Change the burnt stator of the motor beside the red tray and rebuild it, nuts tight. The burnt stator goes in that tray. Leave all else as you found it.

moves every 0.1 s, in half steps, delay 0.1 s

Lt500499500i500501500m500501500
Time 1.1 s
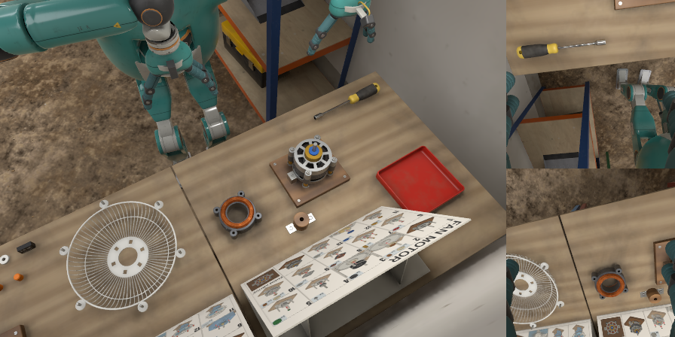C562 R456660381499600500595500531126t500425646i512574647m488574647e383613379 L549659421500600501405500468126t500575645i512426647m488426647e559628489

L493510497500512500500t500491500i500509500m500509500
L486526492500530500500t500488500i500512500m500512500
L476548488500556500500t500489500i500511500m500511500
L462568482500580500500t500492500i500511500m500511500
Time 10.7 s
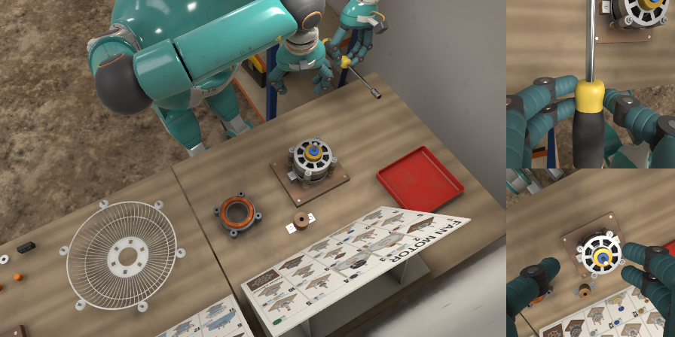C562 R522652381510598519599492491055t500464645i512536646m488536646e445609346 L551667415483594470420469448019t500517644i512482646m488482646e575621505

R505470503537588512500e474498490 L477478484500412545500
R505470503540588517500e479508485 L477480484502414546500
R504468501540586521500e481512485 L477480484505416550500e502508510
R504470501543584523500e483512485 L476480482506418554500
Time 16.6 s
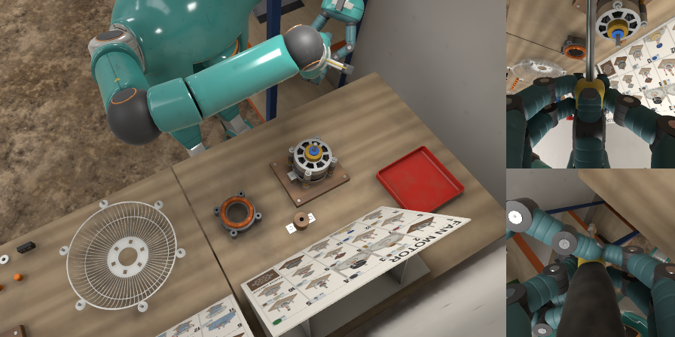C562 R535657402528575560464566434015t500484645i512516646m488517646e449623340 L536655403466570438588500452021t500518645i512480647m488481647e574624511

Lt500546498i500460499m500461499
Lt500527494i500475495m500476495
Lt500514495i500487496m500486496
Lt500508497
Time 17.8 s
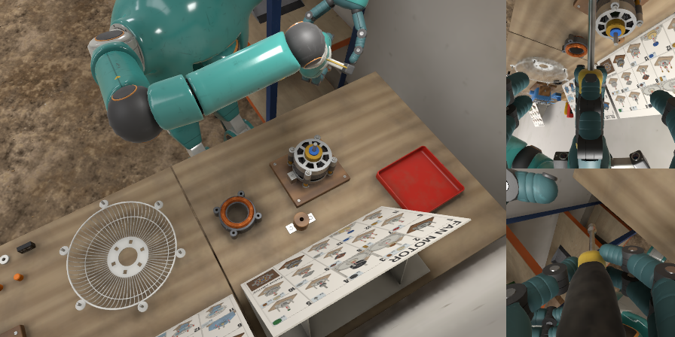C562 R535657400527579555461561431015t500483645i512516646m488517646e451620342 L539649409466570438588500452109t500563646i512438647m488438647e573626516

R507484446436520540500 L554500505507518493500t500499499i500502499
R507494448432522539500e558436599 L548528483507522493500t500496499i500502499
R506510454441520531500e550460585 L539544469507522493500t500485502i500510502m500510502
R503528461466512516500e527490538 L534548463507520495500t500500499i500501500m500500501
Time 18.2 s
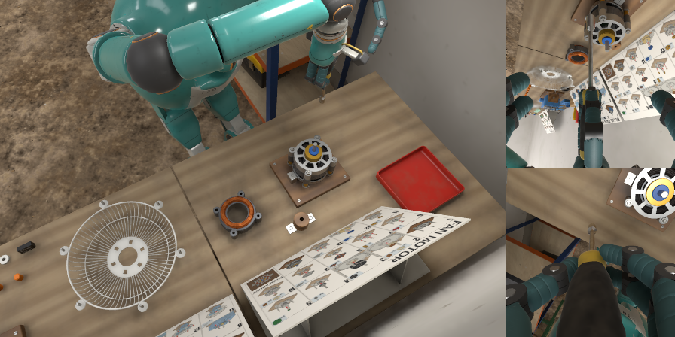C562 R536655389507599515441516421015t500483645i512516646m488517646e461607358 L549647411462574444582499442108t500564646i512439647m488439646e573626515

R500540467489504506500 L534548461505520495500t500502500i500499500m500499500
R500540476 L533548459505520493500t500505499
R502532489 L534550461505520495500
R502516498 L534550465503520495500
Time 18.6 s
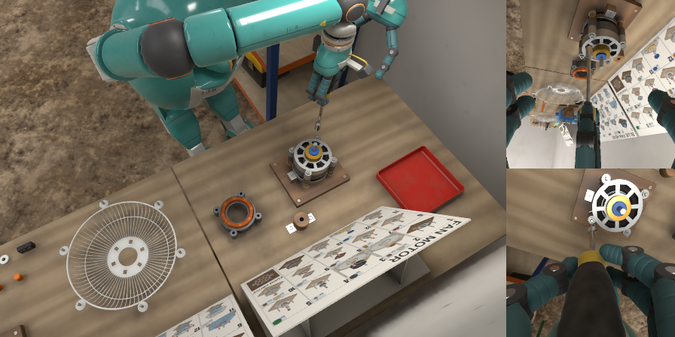C562 R536662382499600500436500423015t500483645i512516646m488517646e465607362 L556657403457578454571498430105t500562646i512440647m488440647e577625503

L532550466503520495500
L530548464503520495500
L526550463505520495500
L520554464506522497500
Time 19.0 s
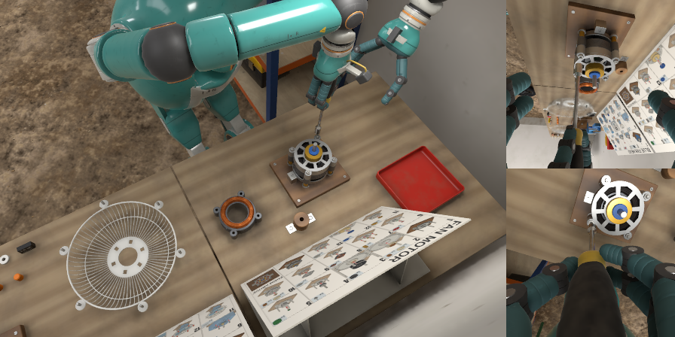C562 R536664382500600500436500423015t500483645i512516646m488517646e465608361 L563668395452580464559499419105t500561646i512440647m488439647e580627490

L510560464504520497500
L496568464502512498500
L482572467
L468572471
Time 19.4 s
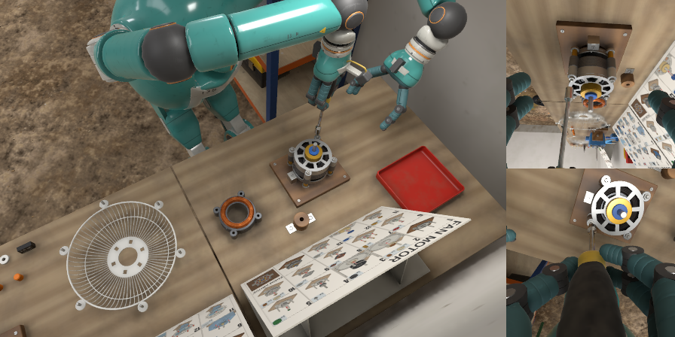C562 R537664382500600500436500423015t500483645i512516646m488517646e465608361 L565681387449582473547500412105t500561646i512440647m488439647e582632477

L461568474e502516475
L466554480
L476536488
L487518496
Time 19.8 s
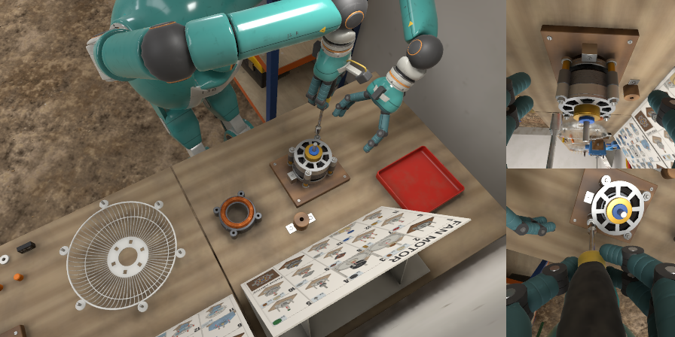C562 R536664382500600500436500423015t500483645i512516646m488517646e465608361 L558695382449582473547500412105t500561646i512440647m488439647e582636471

L496504499
hold
hold
hold
R504512499
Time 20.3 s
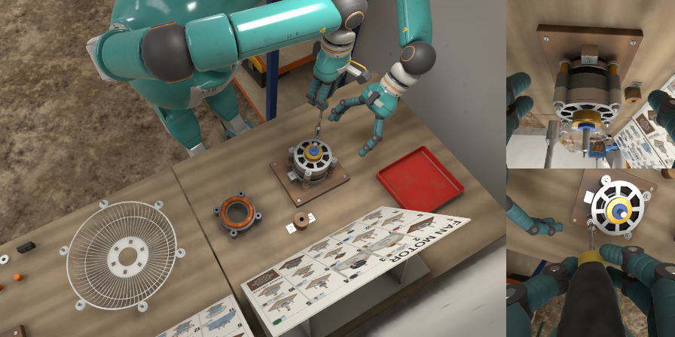C562 R536664382500600500436500423015t500483645i512516646m488517646e465608361 L557697381450582473548500412105t500561646i512440647m488439647e582637470

R506524497
R504524497
R502512500
R500508500
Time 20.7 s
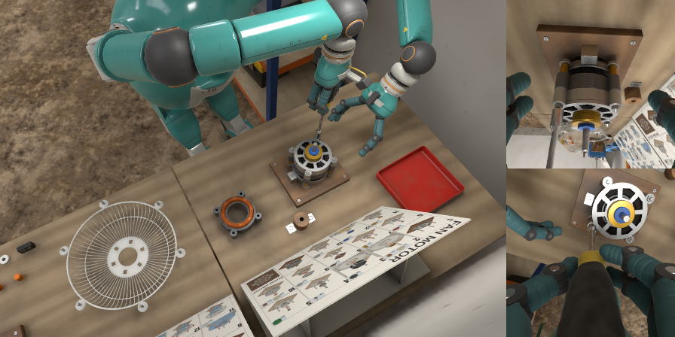C562 R537668381500600500436500423015t500483645i512516646m488517646e466610360 L557697381450582473548500412105t500561646i512440647m488439647e582637470

R500506500
R500504500
R500502500
hold
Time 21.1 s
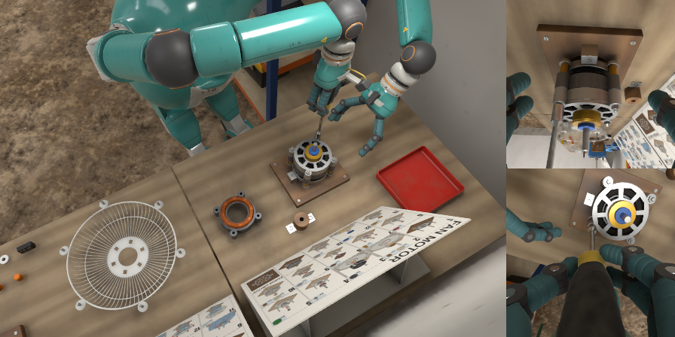C562 R537670381500600500436500423015t500483645i512516646m488517646e466610360 L557697381450582473548500412105t500561646i512440647m488439647e582636470

R500500500
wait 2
R498500500500452500500
R498500500500402500500e502518487
R498500498500382500500
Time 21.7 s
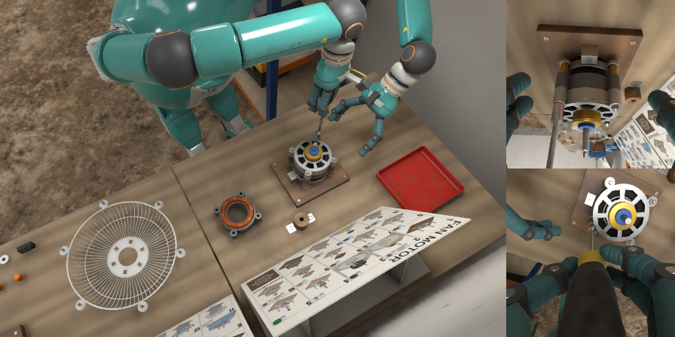C562 R537670381500600500447500415015t500483645i512516646m488517646e466611359 L557697381450582473548500412105t500561646i512440647m488439647e582636470

R497500496500380498500
R499500496500378498500e501520486
R499500496498380500500
R499500496498380500500
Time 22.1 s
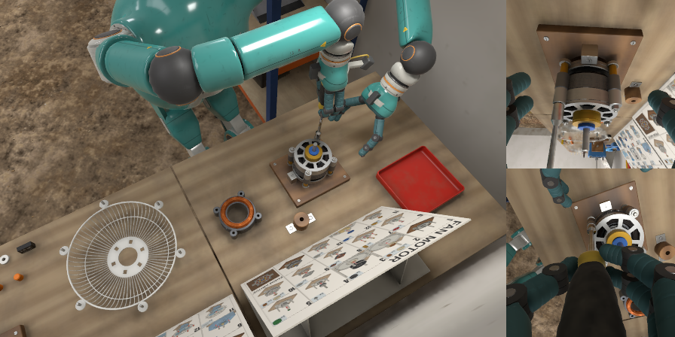C562 R537670381500600500543500410016t500483645i512515646m488516646e467617355 L557697381450582473548500412105t500561646i512440647m488439647e582637470

R501500496498380498500e504520489
R501500496498382498500
R502500498498380498500
R504500497498378500500e505518495
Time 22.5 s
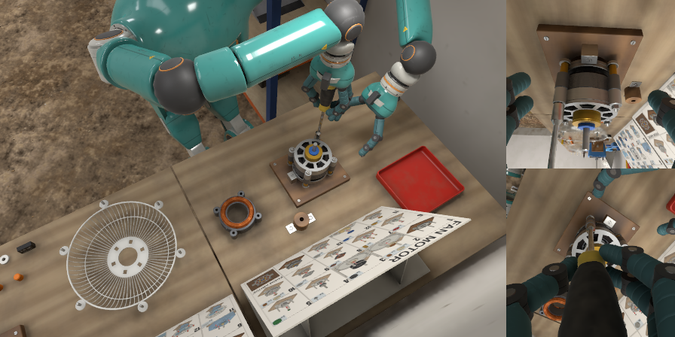C562 R537670380500600500597500477015t500483645i512515646m488516646e468622353 L557697381450582473548500412105t500561646i512440647m488439647e582637470

R504500497498388500500t500522489m500482492
R502500500498430498500
R500500500500474498500
hold
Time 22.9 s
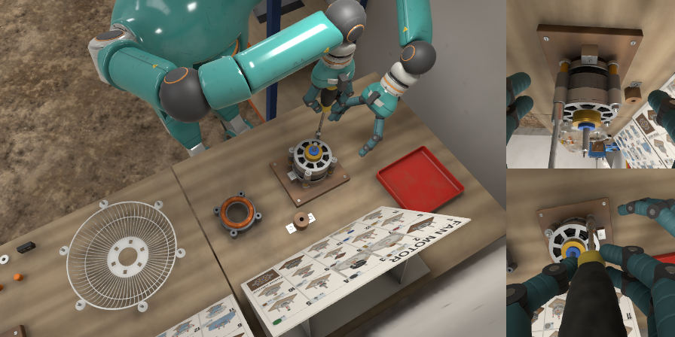C562 R537670380500600500592500539015t500483645i512515646m488516646e469625352 L557697381450582473548500412105t500561646i512440647m488439647e582637470

hold
R500500500498458500500
R498500500498414500500e502508498
R498500500498398498500
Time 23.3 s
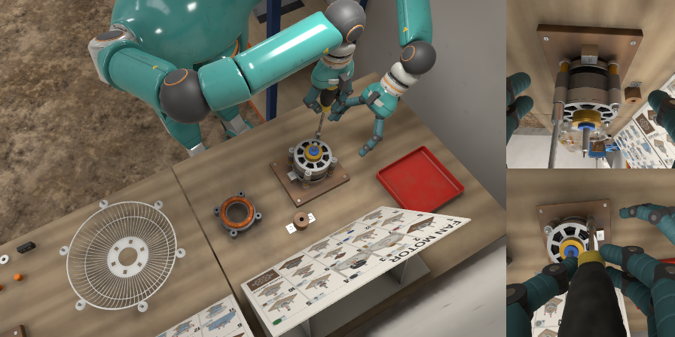C562 R537670380500600500586500552015t500483645i512516646m488516646e469625352 L557697381450582473548500412105t500561646i512440647m488439647e582637470

R500500498500396498500
R502500498498396500500e504510499
R502500500498396500500
R502498502498396500500t500523489i500481491m500481492
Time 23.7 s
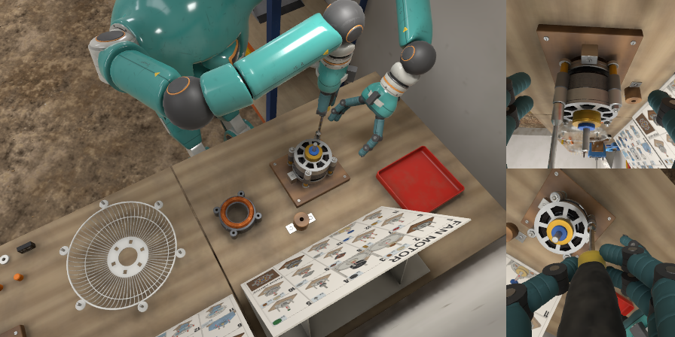C562 R537670380500600500525499597015t500484645i512516646m488517646e470628351 L557697381450582473548500412105t500561646i512440647m488439647e582637470

R502500500498396500500
R502500500498396500500e501494504
R500500500498396500500e497484505
R500498502498396500500
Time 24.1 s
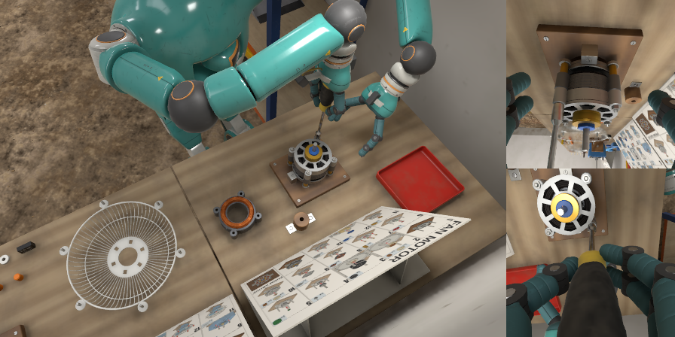C562 R537670380500600501450499586015t500484645i512516646m488517646e471630351 L557697381450582473548500412105t500561646i512440647m488439647e582637470

R500498502498394498500
R502500502498394498500e504510499
R500500502498402500500
R500498500498438500500
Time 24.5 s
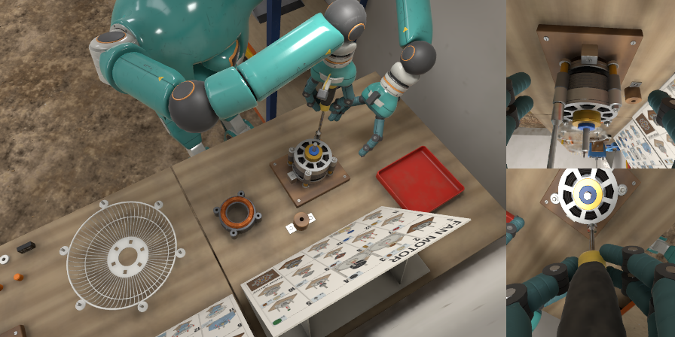C562 R538670381500600500403500526015t500484645i512516646m488517646e472631351 L557697381450582473548500412105t500561646i512440647m488439647e582637470

hold
hold
hold
R500492500
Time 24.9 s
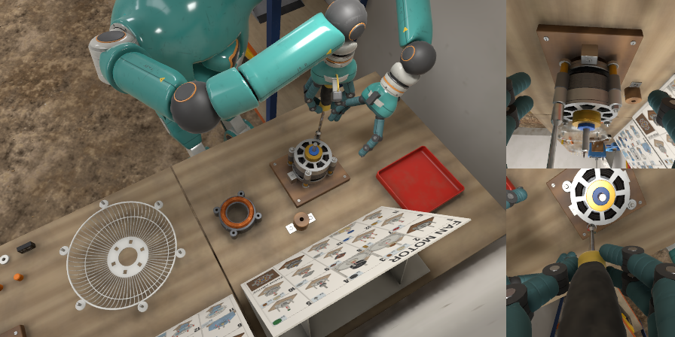C562 R538670381500600500400500499015t500483645i512516646m488517646e472632352 L557697381450582473548500412105t500561646i512440647m488439647e582637470

R500484502498508500500
R500486500498550500500e492464510
R500496500500594500500e483460505
R500498498500616498500
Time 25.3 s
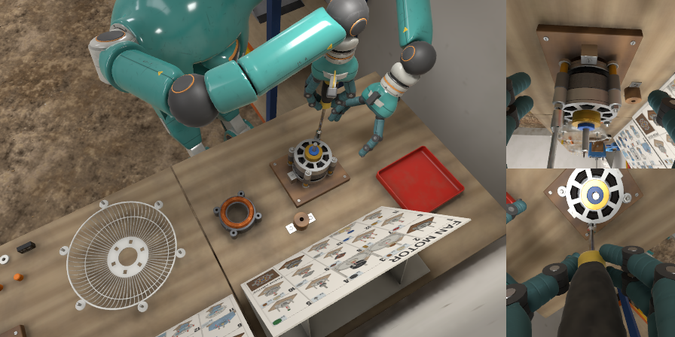C562 R538668381499600500403500524015t500483645i512516646m488517646e472628353 L557697381450582473548500412105t500561646i512440647m488439647e582637470

R500498498500618498500
R500500498502620500500e490482502
R498500498502620500500
R498498498500620500500
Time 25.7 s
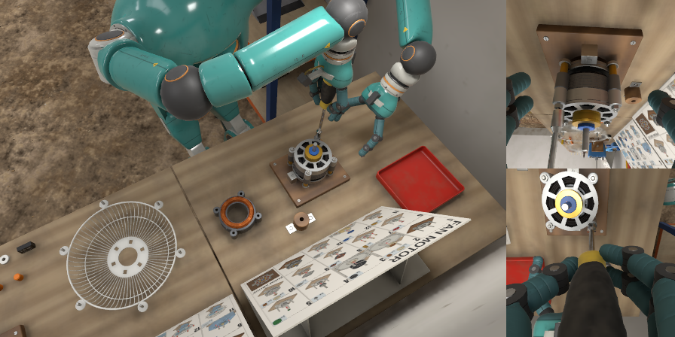C562 R537668380500600500457500590015t500483645i512515646m488517646e469624353 L557697381450582473548500412105t500561646i512440647m488439647e582637470

R498498498500622500500e491478506
R498498500502620500500
R496500501502620500500e491478506
R496502501502618500500
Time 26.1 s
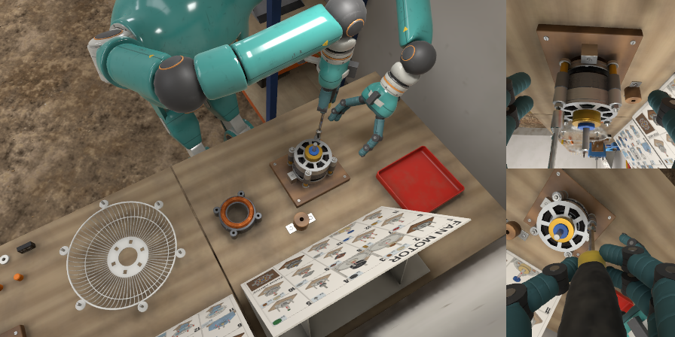C562 R537668380500600500544500590015t500483645i512516646m488517646e468619354 L557697381450582473548500412105t500561646i512440647m488439647e582637470

R498498500500616500500
R498498502500616500500
R499500504502618500500
R498500502502620500500e492476512
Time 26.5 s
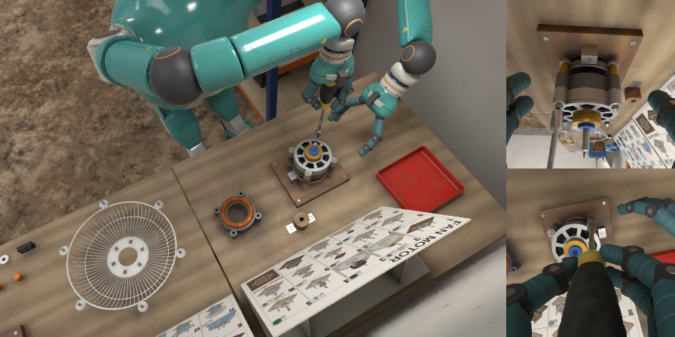C562 R536668381500600500597500524015t500483645i512515646m488517646e466616355 L557697381450582473548500412105t500561646i512440647m488439647e582637470

R500498502502622500500
R501498504500620500500
R500500502500620500500e497474519
R502500502500620500500i500480491m500480491
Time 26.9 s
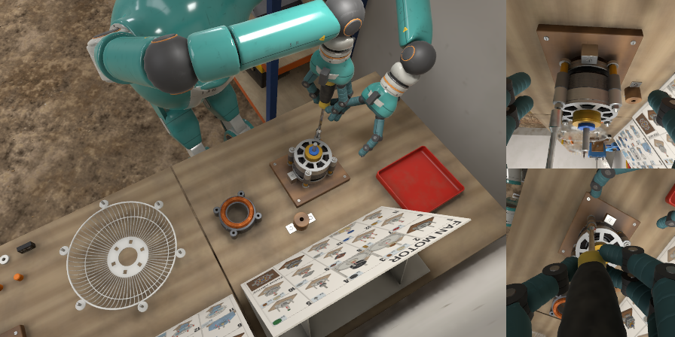C562 R536668381500600500579500439015t500483645i512515646m488517646e465612358 L557697381450582473548500412105t500561646i512440647m488439647e582637470

R502498502502622500500e496472523
R502500502502620500500
R502498502500618500500
R502498502500602500500e502492510
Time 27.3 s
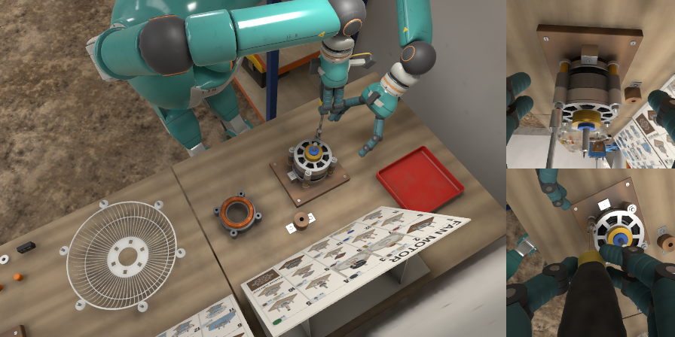C562 R537668381500600500501500400015t500483645i512515646m488516646e464606363 L557697381450582473548500412105t500561646i512440647m488439647e582637470

R502498500500580500500e503510493
R500500498500556500500e503518485
R500500498500536500500
R500498500500518500500
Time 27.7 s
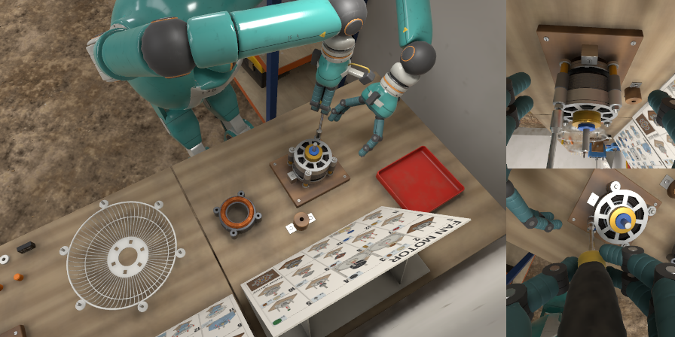C562 R537668381500600500450500414015t500483645i512515646m488516646e465607362 L557697381450582473548500412105t500561646i512440647m488439647e582637470

R500500502500506500500
hold
R500500500
R500498500500500500500
R500498500
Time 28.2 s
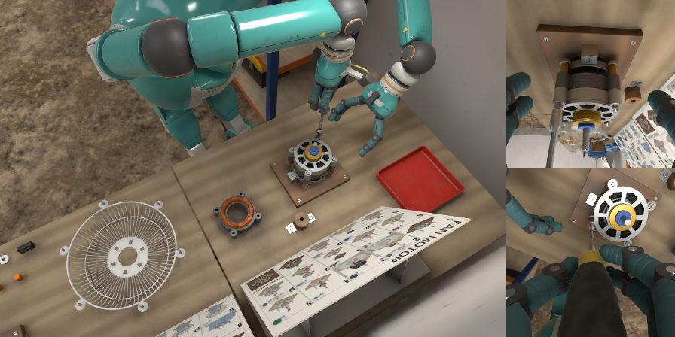C562 R537668381500600500445500416015t500483645i512515646m488516646e465607362 L557697381450582473548500412105t500561646i512440647m488439647e582637470

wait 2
R500504498
R498510498
R498510498
R498508500
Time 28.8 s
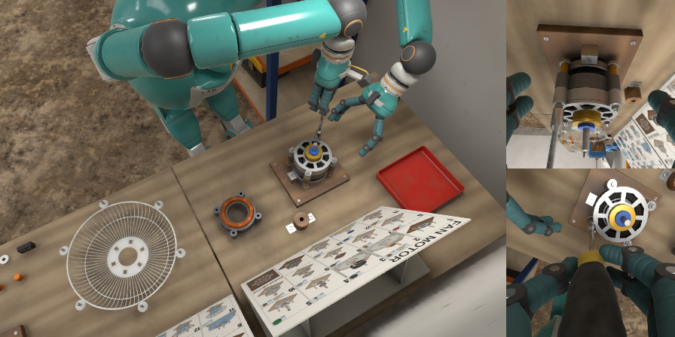C562 R537669381500600500445500416015t500483645i512515646m488516646e465607362 L557697381450582473548500412105t500561646i512440647m488439647e582637470

R500508500
R500508500
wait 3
R500502500
R500498500
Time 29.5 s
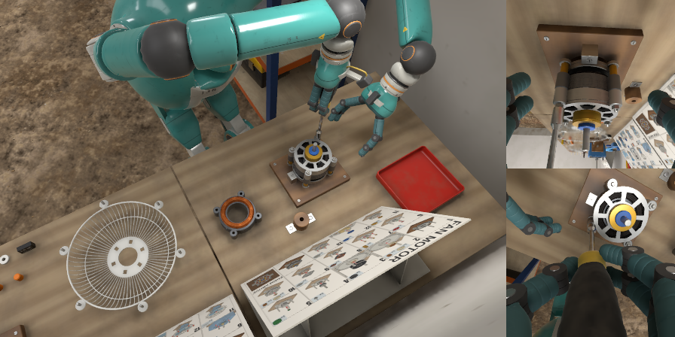C562 R537669381500600500445500416015t500483645i512515646m488516646e465607362 L557697381450582473548500412105t500561646i512440647m488439647e582637470

R498496500
hold
R498500500
R500504500
R500506500
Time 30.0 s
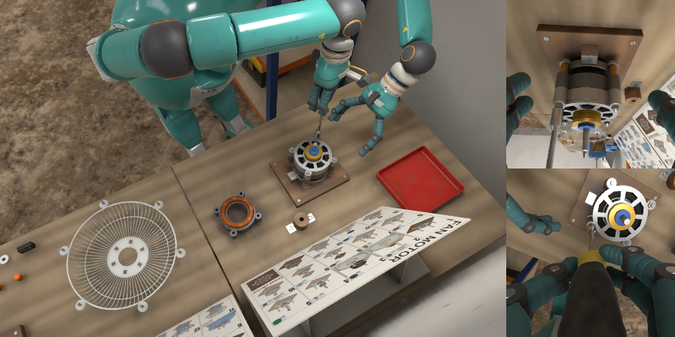C562 R537668381500600500445500416015t500483645i512515646m488516646e464607362 L557697381450582473548500412105t500561646i512440647m488439647e582637470

R500506500
R500506500
hold
hold
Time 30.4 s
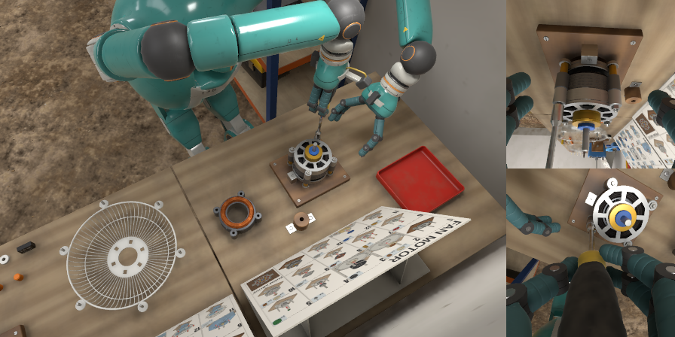C562 R537670381500600500445500416015t500483645i512515646m488516646e465607361 L557697381450582473548500412105t500561646i512440647m488439647e582637470

hold
hold
R498500500500452500500
R498500498500402500500e503520483
R498500498500384500500
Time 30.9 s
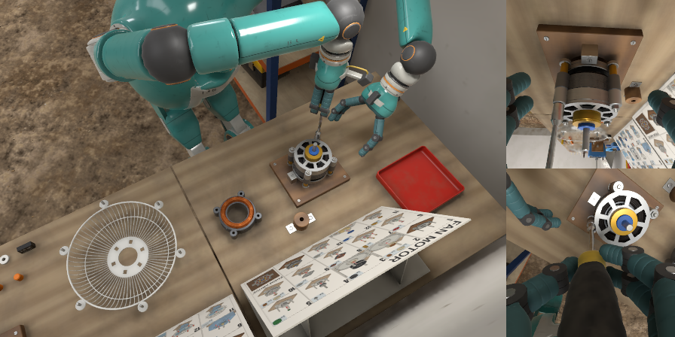C562 R536670381500600500477500403015t500483645i512515646m488516646e465610359 L557697381450582473548500412105t500561646i512440647m488439647e582637470

R498500498500382500500
R500500498500382500500e505522485
R500500498498382500500
R500500498498382500500
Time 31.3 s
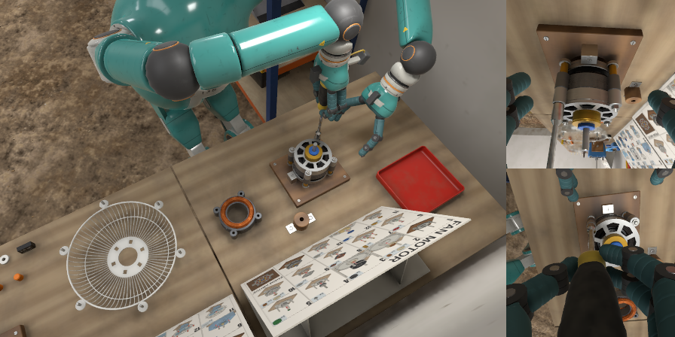C562 R536670381500600500552500414015t500483645i512515646m488516646e465614356 L557697381450582473548500412105t500561646i512440647m488439647e582637470

R500500498500382500500e506522489
R500500498500382500500
R502500498498382500500
R502500498498380500500e507518495
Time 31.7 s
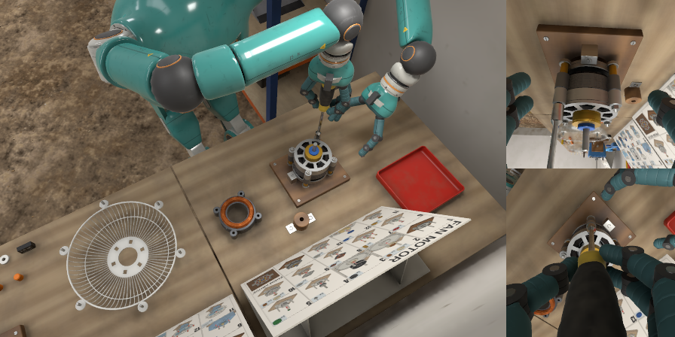C562 R536670381500600500599500486015t500483645i512515646m488516646e467619354 L557697381450582473548500412105t500561646i512440647m488439647e582637470

R502500498500380500500
R502498500500382500500
R502500500498382500500e508518497
R502500500498382500500
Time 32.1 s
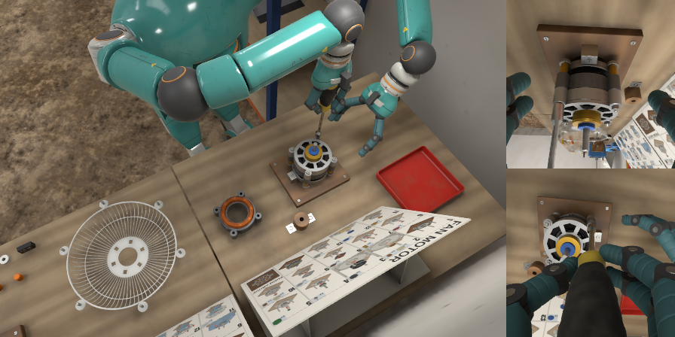C562 R537670380500600500574500568015t500483645i512515646m488516646e468624352 L557697381450582473548500412105t500561646i512440647m488439647e582637470

R502500502498382500500e508512501
R502500502498380500500
R502498502500380500500
R502500500500382500500e506514499
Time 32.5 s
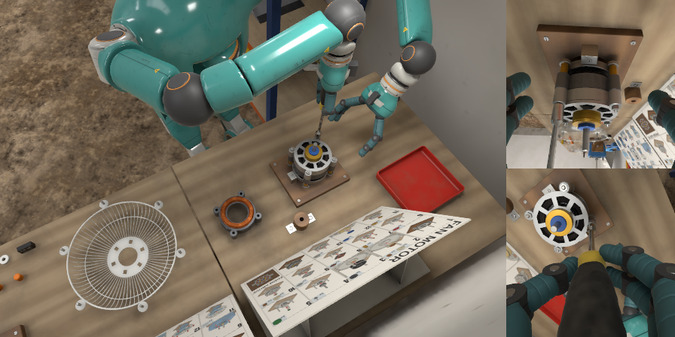C562 R537670381500600500494500600015t500483645i512515646m488516646e470627352 L557697381450582473548500412105t500561646i512440647m488439647e582637470

R500500502498382500500
R500500502498382500500e502508500
R500500502500382500500e498492502
R500500502500382500500
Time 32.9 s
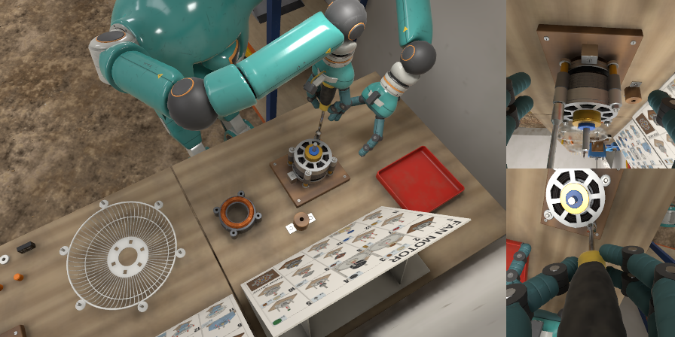C562 R537670381500600500419500559015t500483645i512515646m488516646e471630352 L557697381450582473548500412105t500561646i512440647m488439647e582637470

R500498502498388500500
R500490502498430500500e503500504
R500484500500482500500
R500486498500546498500
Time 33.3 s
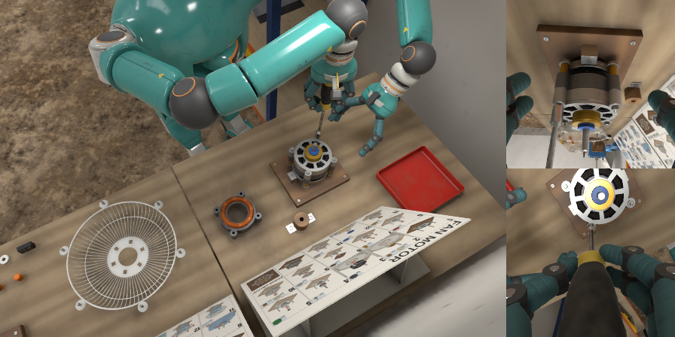C562 R538669381499600500400499500015t500483645i512515646m488516646e472630352 L557697381450582473548500412105t500561646i512440647m488439647e582637470

R500494498500596500500e494484503
R500500498500616500500
R500500498500618500500
R498500500502620500500e492482501
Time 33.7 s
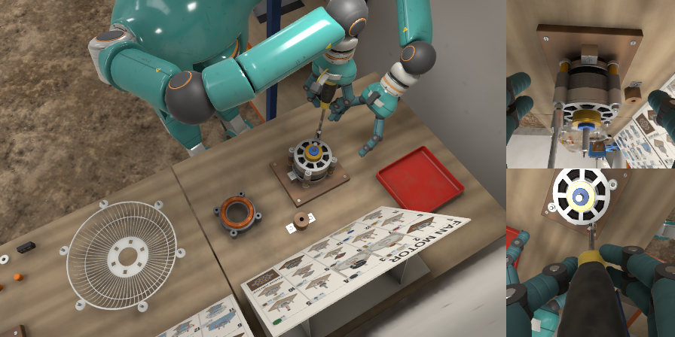C562 R537668381500600500430500571015t500483645i512515646m488516646e471626353 L557697381450582473548500412105t500561646i512440647m488439647e582637470

R498500498502622500500
R498498498500620500500
R500498498500620500500e491478506
R500498498502620500500
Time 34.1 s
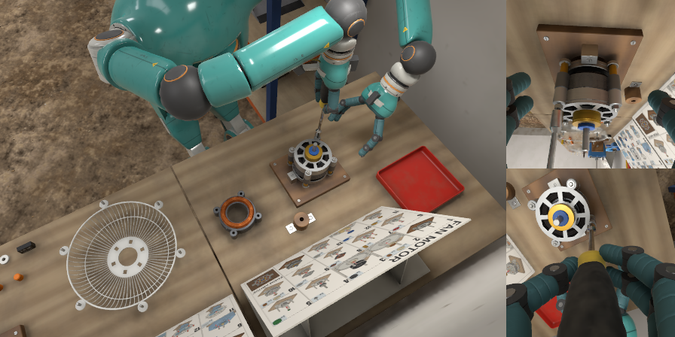C562 R537668381500600500501500600015t500483645i512515646m488516646e469624353 L557697381450582473548500412105t500561646i512440647m488439647e582637470

R498498498502620500500
R496500501500620500500e491476508
R498500500500620500500
R498498502502618500500
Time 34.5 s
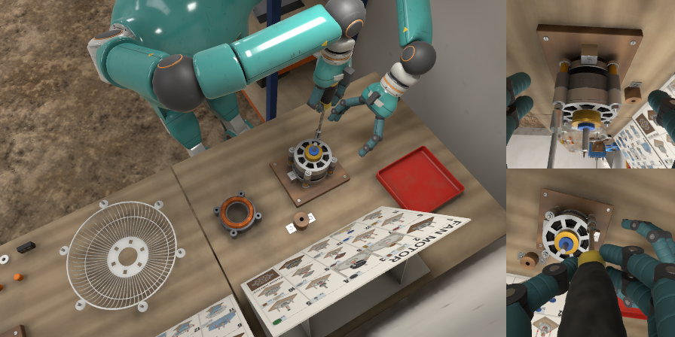C562 R537668380500600500585500553015t500483645i512515646m488516646e467618355 L557697381450582473548500412105t500561646i512440647m488439647e582637470

R498500502502616500500
R498500500500616500500
R498500500500618502500e494480511
R498498502502620500500
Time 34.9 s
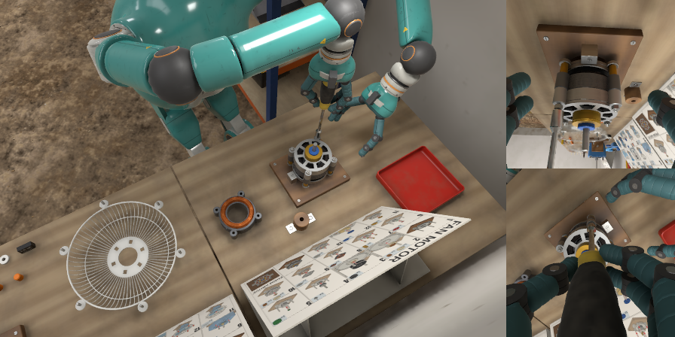C562 R536668381500600500598500479015t500483645i512515646m488516646e466615356 L557697381450582473548500412105t500561646i512440647m488439647e582637470

R501498504502620500500e493474516
R500498502500620500500
R500498502500620500500
R500500502500620500500e495476519
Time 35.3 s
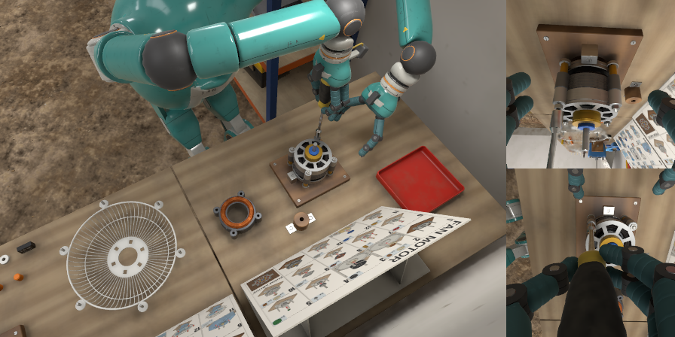C562 R536668381500600500534500406015t500483645i512515646m488516646e465609360 L557697381450582473548500412105t500561646i512440647m488439647e582637470

R500500502500618500500
R502498502500602500500e499492508
R502500500502580500500e502504498
R502500500502556500500
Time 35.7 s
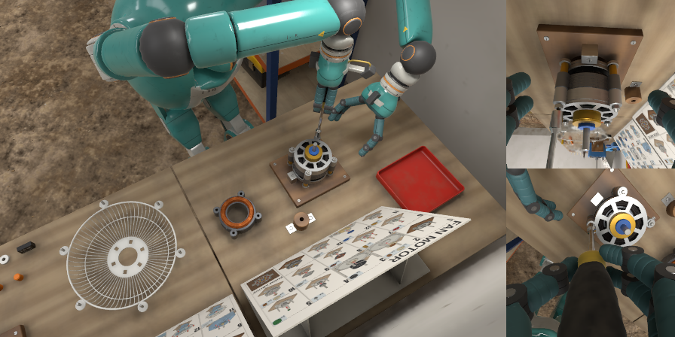C562 R537668381500600500467500406015t500483645i512515646m488516646e464607362 L557697381450582473548500412105t500561646i512440647m488439647e582637470

R500498500500536500500
R500498502498518500500
hold
hold
